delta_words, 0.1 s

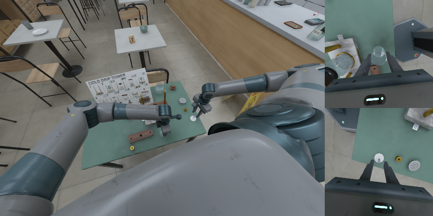R 251 714 384, 0 100 0, -44 0 90, 38. L 7 728 256, 0 100 0, 28 0 -96, 55. Base. Camera 803, 0 85 52, 100 0 0

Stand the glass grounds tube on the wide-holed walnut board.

R right 0 L up 4 tipaway 0 close 16 B500500500
